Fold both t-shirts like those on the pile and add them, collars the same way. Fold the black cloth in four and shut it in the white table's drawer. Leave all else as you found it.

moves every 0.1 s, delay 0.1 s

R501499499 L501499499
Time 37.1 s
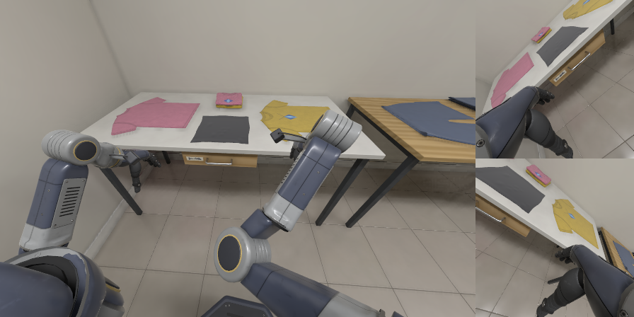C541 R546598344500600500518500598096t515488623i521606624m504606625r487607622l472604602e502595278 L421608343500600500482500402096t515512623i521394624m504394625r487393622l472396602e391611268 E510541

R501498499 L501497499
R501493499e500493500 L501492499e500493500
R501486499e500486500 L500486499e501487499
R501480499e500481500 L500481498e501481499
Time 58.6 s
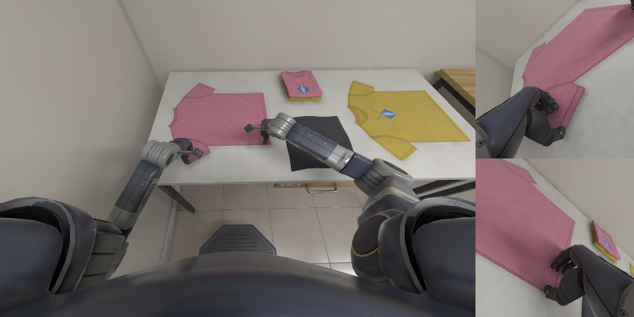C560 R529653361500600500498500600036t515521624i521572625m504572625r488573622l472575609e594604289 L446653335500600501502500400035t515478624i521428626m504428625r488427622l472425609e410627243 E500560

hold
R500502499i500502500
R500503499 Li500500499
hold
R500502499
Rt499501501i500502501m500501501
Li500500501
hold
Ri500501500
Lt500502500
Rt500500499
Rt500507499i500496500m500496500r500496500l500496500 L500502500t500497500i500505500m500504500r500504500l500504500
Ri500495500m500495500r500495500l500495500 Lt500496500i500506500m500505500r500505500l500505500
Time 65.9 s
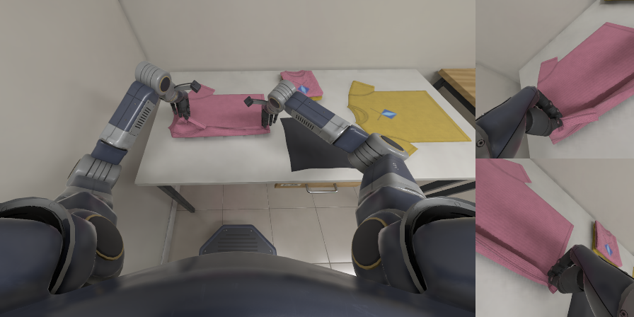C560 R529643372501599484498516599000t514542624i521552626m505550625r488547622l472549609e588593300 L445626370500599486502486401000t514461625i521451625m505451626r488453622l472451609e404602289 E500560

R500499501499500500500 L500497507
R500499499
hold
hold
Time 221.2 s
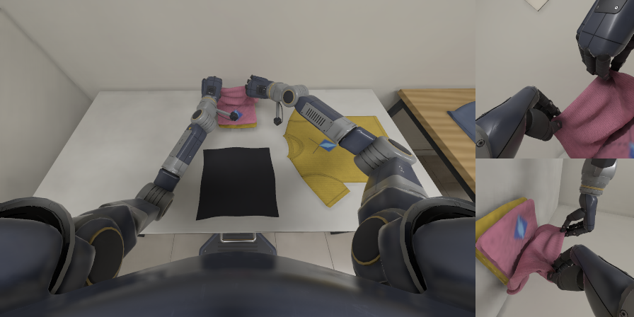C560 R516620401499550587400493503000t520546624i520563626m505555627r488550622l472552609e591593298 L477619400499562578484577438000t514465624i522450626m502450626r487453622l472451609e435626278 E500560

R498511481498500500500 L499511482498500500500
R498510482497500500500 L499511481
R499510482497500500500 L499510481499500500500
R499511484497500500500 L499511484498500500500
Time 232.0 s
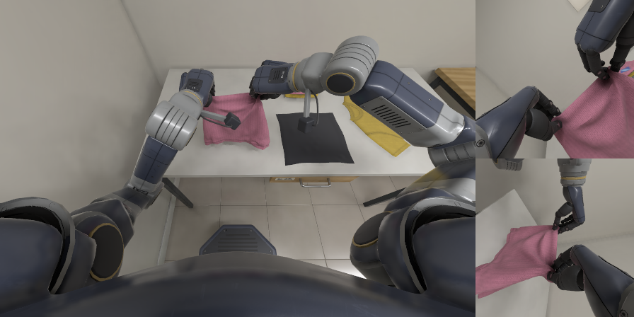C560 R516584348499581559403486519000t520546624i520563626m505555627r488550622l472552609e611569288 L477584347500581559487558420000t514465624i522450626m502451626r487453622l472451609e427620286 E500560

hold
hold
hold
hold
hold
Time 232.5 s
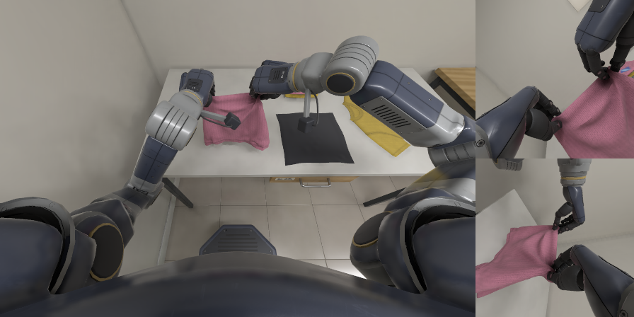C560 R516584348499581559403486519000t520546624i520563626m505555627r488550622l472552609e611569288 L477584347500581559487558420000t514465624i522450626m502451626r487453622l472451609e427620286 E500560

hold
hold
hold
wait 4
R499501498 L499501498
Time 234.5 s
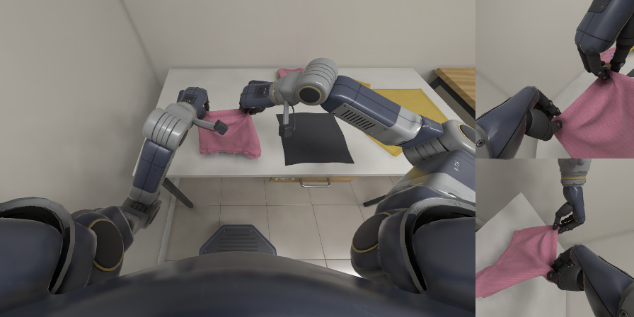C560 R509601349500589545403489521000t520546624i520563626m505555627r488550622l472552609e606574294 L470601349500589545487545412000t514465624i522450626m502451626r487453622l472451609e426627273 E500560

R499511517495500500500 L498511517495500500500
R500512520495500500500 L499512520495500500500e495492512
R500513522494500500500 L500513522495500500500
R500513523494501500500 L500513523494500500500
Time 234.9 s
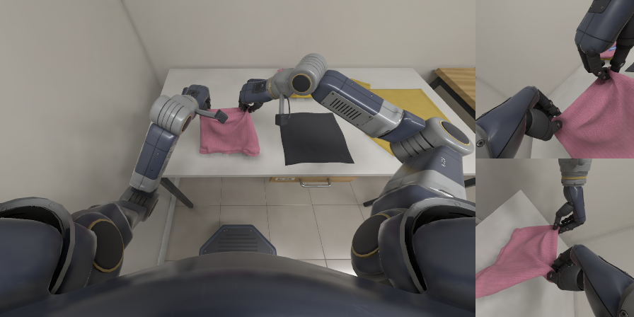C560 R509606358500593538403491521000t520546624i520563626m505555627r488550622l472552609e602576297 L470606358500593538487537408000t514465624i522450626m502451626r487453622l472451609e425624277 E500560

R500513523495501500500e487503510 L500513522494500500500
R500512522495500500500e487501510 L499513522495500500500
R500512522495500500500e485502511 L499513522495500500500
R500512520495500500500e485503510 L500512520495500500500
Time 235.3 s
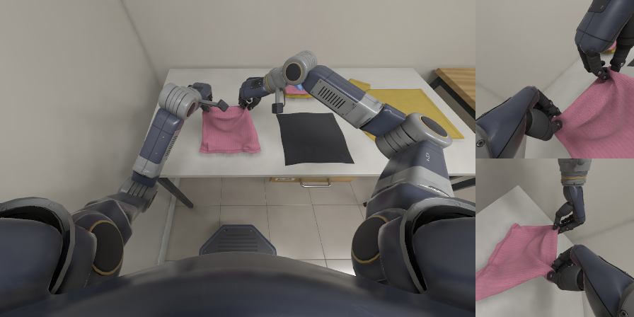C560 R509613369500596528403493523000t520546624i520563626m505555627r488550622l472552609e594577303 L470613369500596528487528405000t514465624i522450626m502451626r487453622l472451609e424619284 E500560

R500507512 L500506512
L500501503
R501499498
hold
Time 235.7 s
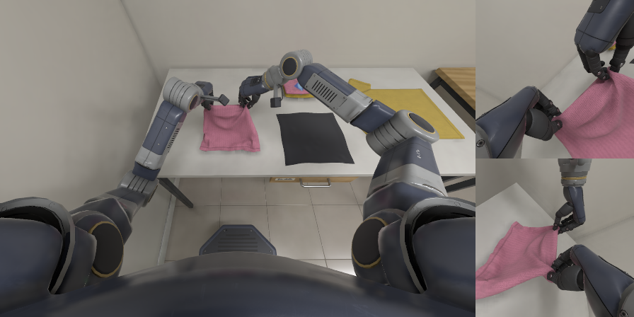C560 R509615372500597526403494523000t520546624i520563626m505555627r488550622l472552609e592578304 L470615372500597525487525404000t514465624i522450626m502451626r487453622l472451609e425618286 E500560

hold
hold
R500500500
R500500500 L499499499
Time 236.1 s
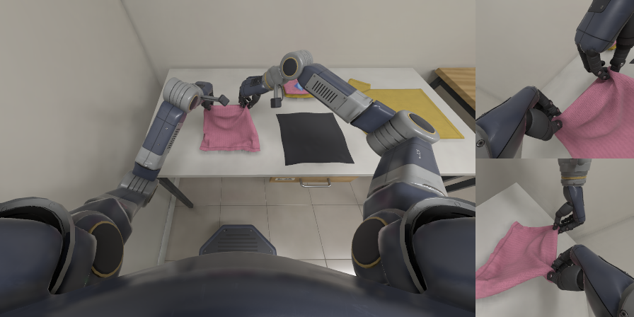C560 R509616372500597526403494523000t520546624i520563626m505555627r488550622l472552609e592578304 L470615372500597526487525404000t514465624i522450626m502451626r487453622l472451609e425618286 E500560

L499499499
hold
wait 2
B502501500
B511502500
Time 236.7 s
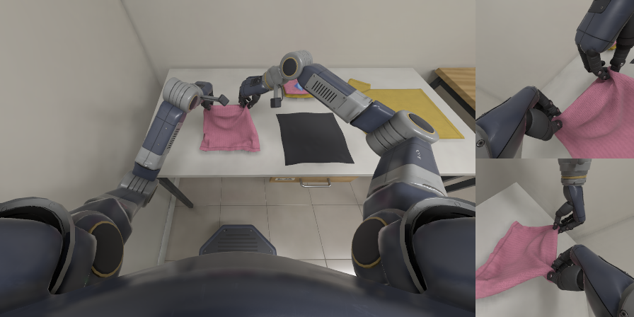C560 R509616373500597526403494523000t520546624i520563626m505555627r488550622l472552609e592578304 L470615372500597526487525404000t514465624i522450626m502451626r487453622l472451609e424618286 E500560

B524503500
B535503500
B542504500
B545505500
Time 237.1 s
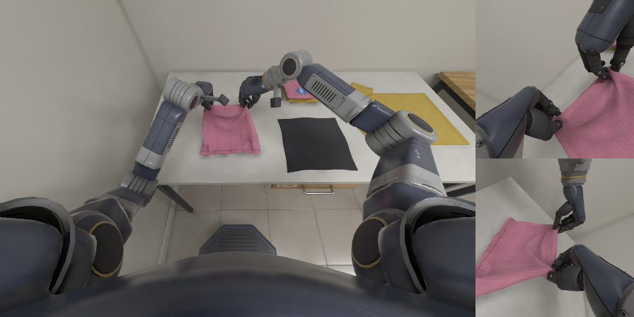C560 R509616373500597526403494523000t520546624i520563626m505555627r488550622l472552609e592578303 L470615373500597526487526404000t514465624i522450626m502451626r487453622l472451609e425618285 E500560

B545505500
R499497496 B540504500
B532503500
B521502500
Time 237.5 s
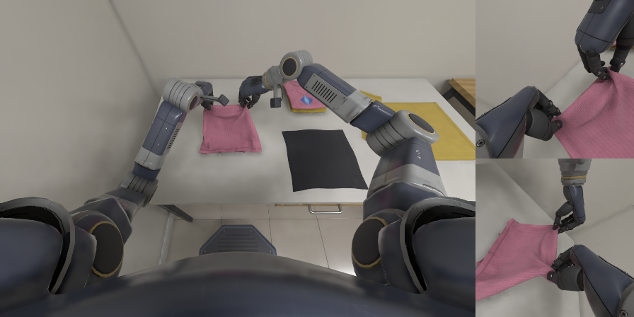C560 R509616372500597526403494523000t520546624i520563626m505555627r488550622l472552609e592578303 L470616372500597525487525404000t514465624i522450626m502451626r487453622l472451609e425618284 E500560

B509501500
hold
hold
hold
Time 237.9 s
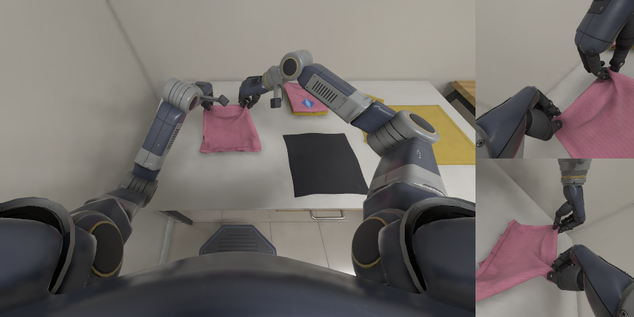C560 R509615372500596526403494523000t520546624i520563626m505555627r488550622l472552609e592578305 L470615372500597526487526404000t514465624i522450626m502451626r487453622l472451609e424618286 E500560

hold
hold
hold
hold
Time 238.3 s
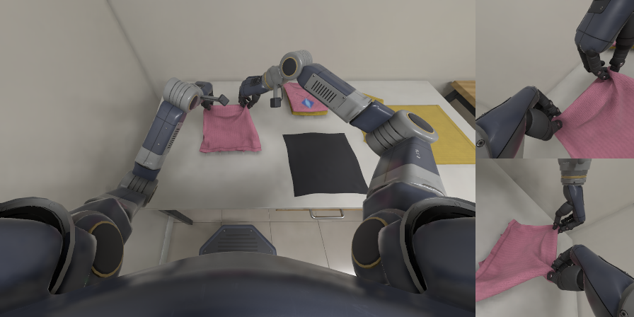C560 R509616373500597526403494523000t520546624i520563626m505555627r488550622l472552609e591578304 L470616372500597526487525404000t514465624i522450626m502451626r487453622l472451609e424618285 E500560

hold
hold
hold
R500508503498500500500 L500509503498500500500
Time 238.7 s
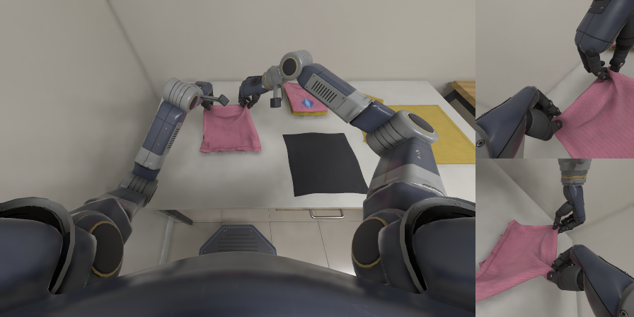C560 R509616373500597526403494523000t520546624i520563626m505555627r488550622l472552609e591578305 L470615372500597526487526404000t514465624i522450626m502451626r487453622l472451609e424618286 E500560

R500517505497500500500 L500518506497500500500
R499521506496500500500 L500521508496500500500
R500520507496500500500 L499520508496500500500
R500519507496500500500 L499519507497500500500
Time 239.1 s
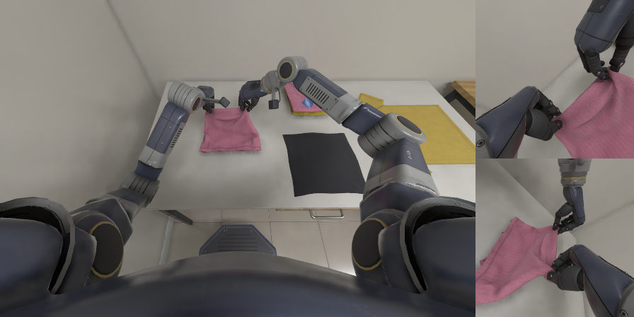C560 R509623375500598521403495523000t520546624i520563626m505555627r488550622l472552609e589581305 L470623375500598521487520403000t514465624i522450626m502451626r487453622l472451609e425619285 E500560

R500519507496500500500 L500520506497500500500
R500520507497500500500 L500520507496500500500
R500520507497500500500e488503505 L500519507496500500500
R500517506497500500500e488502505 L500516506497500500500
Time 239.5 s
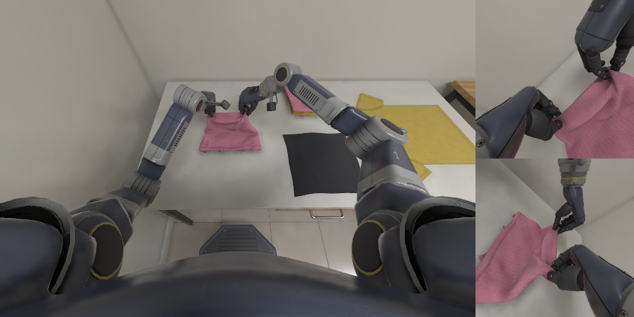C560 R509632379499599515403496523000t520546624i520563626m505555627r488550622l472552609e583585307 L470632379500599515487515402000t514465624i522450626m502451626r487453622l472451609e426619286 E500560

R501514505498501500500 L500514504498500500500
R500513503498501500500 L500513503498500500500
R500513503498500500500 L500514503498500500500
R500513503498500500500 L500513503498500500500
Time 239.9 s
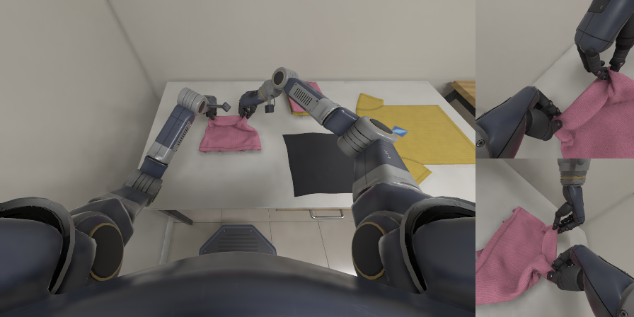C560 R509639381499599511403497524000t520546624i520563626m505555627r488550622l472552609e579586308 L470639381500599511487511401000t514465624i522450626m502451626r487453622l472451609e427619286 E500560

R501513503498500499500 L500513503498500500500
R500513503498500499500 L499513504498500500500
R500512503498500500500 L499512503498500500500
R500507501 L499507501
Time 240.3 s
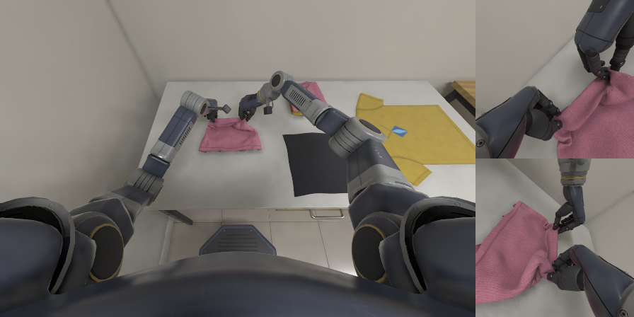C560 R509645383500600508403498523000t520546624i520563626m505555627r488550622l472552609e575588309 L470645383500600508487508401000t514465624i522450626m502451626r487453622l472451609e428618287 E500560

L500502500
hold
hold
R500500499
hold
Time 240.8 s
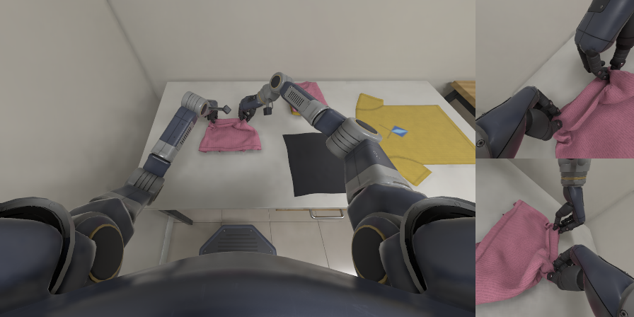C560 R509646383500600507403498523000t520546624i520563626m505555627r488550622l472552609e573589310 L470646383500600507487507401000t514464624i522450626m502451626r487453622l472451609e429618288 E500560

R500500502 L500500502
R501500508501501500500 L499501507501500500500
R500500512501502500500 L499501511
R500500512502502500500 L500501512501500499500
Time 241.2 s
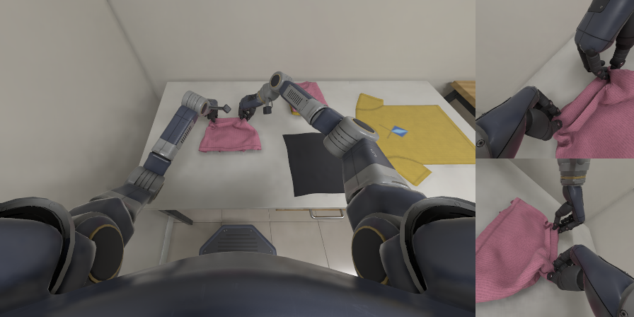C560 R509647387500600508403498525000t520546624i520563626m505555627r488550622l472552609e570588311 L470647386500600508487508401000t514464624i522450626m502451626r487453622l472451609e429617289 E500560

R500500512502502500500 L500500512502500499500
R501500512 L500500511502500500500e499493508
R500500510502502500500 L500500510502500500500
R500501508503502500500 L499501509503500500500
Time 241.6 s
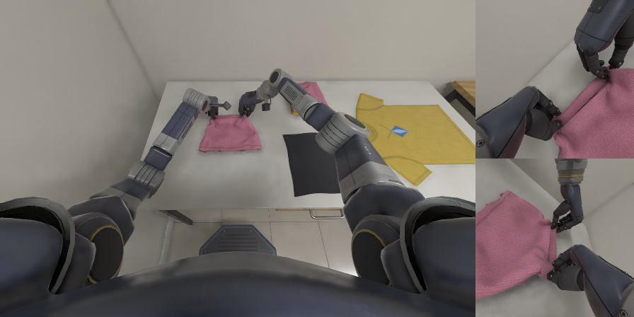C560 R509647392500600509404497527000t520546624i520563626m505555627r488550622l472552609e566587312 L470647391500600510487510401000t514464624i522450626m502451626r487453622l472451609e429615292 E500560

R501503506503502500500 L500502507
R501503506502502500500 L500503507502500500500
R501502505502502500500 L500502505502500500500
hold
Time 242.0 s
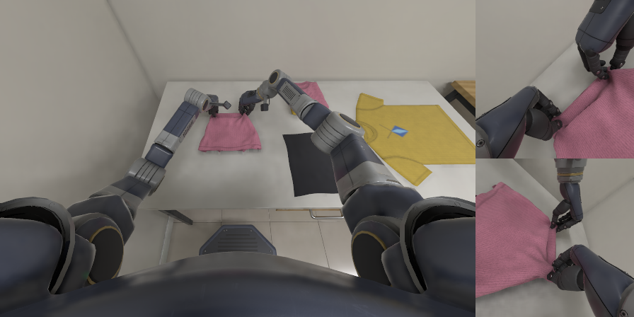C560 R509648395500599513404496529000t520546624i520563626m505555627r488550622l472552609e563587313 L470649395500599513487513402000t514464624i522450626m502451626r487453622l472451609e430614293 E500560

L500499500501500500500
R500499498
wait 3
R501499498 L500499499
R501498497
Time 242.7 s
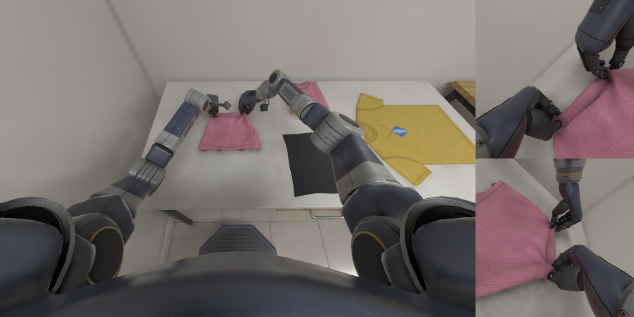C560 R509649396500599514405496530000t520546624i520563626m505555627r488550622l472552609e562587313 L470649395500599514487514402000t514464624i522450626m502451626r487453622l472451609e430614293 E500560

hold
hold
L500499499
Rt500532482m500487493 Lt505466485
R500499499t498519490i500487495m500495496r499507501l499507501 Lt503478491i498510495m502503496r499492501l498493502
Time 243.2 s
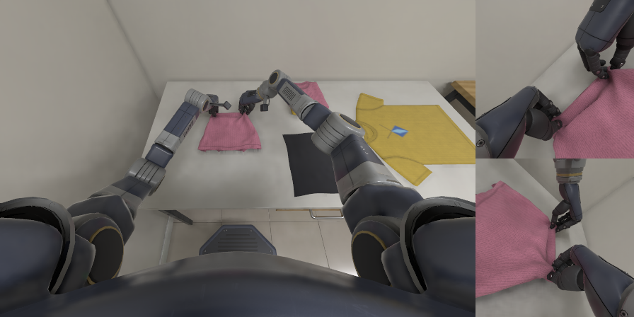C560 R509648395500599514405496530000t520546624i520563626m505555627r488550622l472552609e563587313 L470648395500599514487514402000t514464624i522450626m502451626r487453622l472451609e430614293 E500560

Rt496491499i500503498m500510498r499518501l498515502 Lt501502499i499488501m502486500r499480502l497482502
Rt496472500i501513499m500524500r500521500l499524500 L500499499t500519501i499475500m500474501r500473500l500473500
Rt495468501i500516500m500520499r501521499l501520499 Lt500523501i499477500m501479500r500482500
Rm500514500r501512499 Li499482499m502486499r502492499
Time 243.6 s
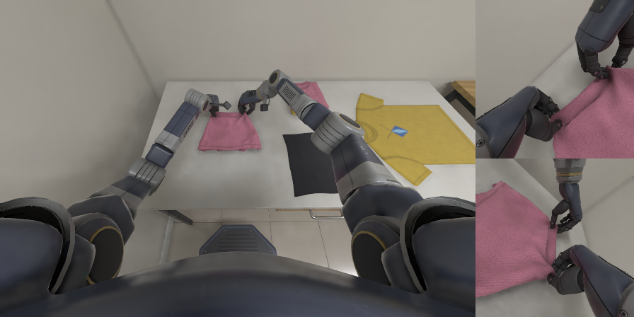C560 R509648396500599514405496530013t517538624i521566625m504565626r487566623l471567611e563587313 L470648395500599514487514402014t515467624i521439626m503437626r486435623l470434611e430614293 E500560

Rt499491500i500504500m500504499l501506499 Lt500507500i500493499m502494499r501493499l502494499
Rr500502500
hold
Lr500499500
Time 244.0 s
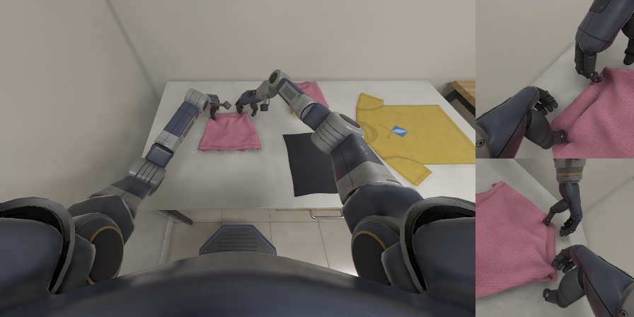C560 R509648396500599514405496530048t515515624i521578625m504578625r488578622l472580609e563587313 L470648395500599514487514402047t515485625i521422625m504423626r488423622l472421609e430614293 E500560

hold
L500499499
R501499499
hold
R500498499 L500499500
hold
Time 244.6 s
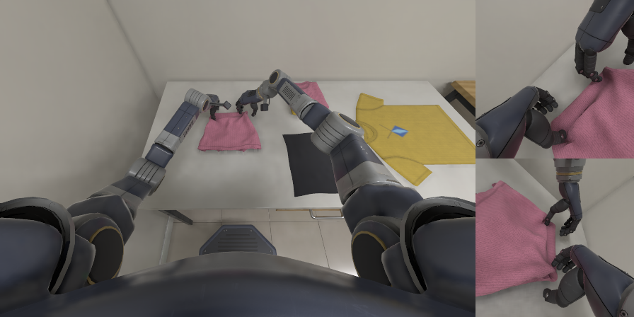C560 R509648396500599514405496530048t515515624i521578625m504578625r488578622l472580609e562587313 L470648395500599514487514402047t515484625i521422625m504423626r488422622l473420609e430614293 E500560

hold
R501499498 L500499499
R501498499
L501498499
hold
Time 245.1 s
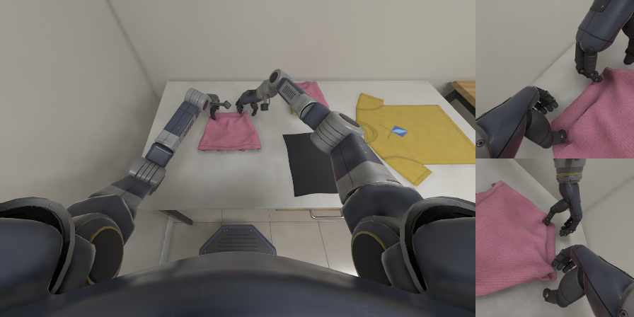C560 R509648396500599514405496530048t515515624i521578625m504578625r488578622l472580609e562586313 L470648396500599514487514402047t515485625i521422625m504423626r488422622l473420609e430613294 E500560

L500499500
hold
R501499499 L500499499
hold
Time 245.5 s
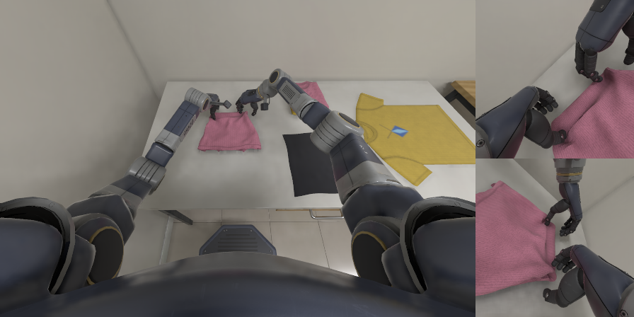C560 R509648396500599514405496530048t515515624i521578625m504578625r488578622l472580609e562586313 L470648396500599514487514402047t515485625i521422625m504423626r488422622l473420609e430613294 E500560

hold
hold
R501492498501501500500 L499493500
R502485498501503501500e512495499 L498486501499500500500
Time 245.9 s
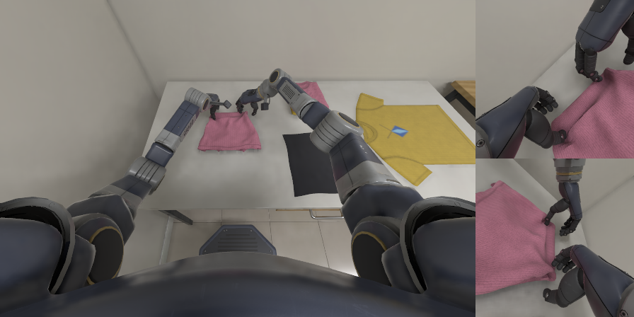C560 R509648396500599514405496530048t515515624i521578625m504578625r488578622l472580609e562586313 L470648396500599514487514402047t515485625i521422625m504423626r488422622l473420609e430613294 E500560

R503483498501503501500 L498482502498500499500
R503484497502503500500 L498483502
R502484498502503500500 L497484502498500500500
R503484498501504501500 L497484500
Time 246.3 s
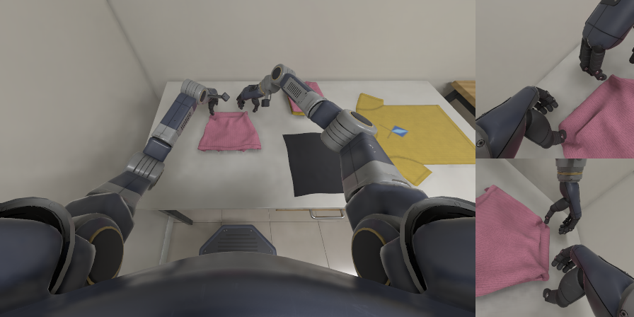C560 R511640396500599517407494535048t515515624i521578625m504578625r488578622l472580609e570584312 L469640397501599511487511401047t515485625i521422625m504423626r488422622l473420609e430609297 E500560

R507487492499509501500 L493489493498501500500
R511492484498513501500 L489493485498502500500
R512495481498515501500e529498489 L487494481499503500500
R513496481497516502500e526495490 L487495480498503500500
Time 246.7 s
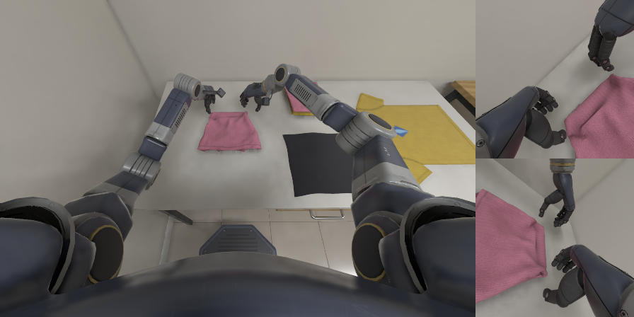C560 R514636392501599515413494548048t515515624i521578625m504578625r488578622l472580609e578584309 L465637393501600509485509402047t515485625i521422625m504423626r488422622l473420609e428610296 E500560

R513495481496516502500 L487496480498502501500
R512496481496515502500 L487496481498502501500
R512496482497515501500 L487495481498502500500
R513495482497516501500 L487495481498502500500
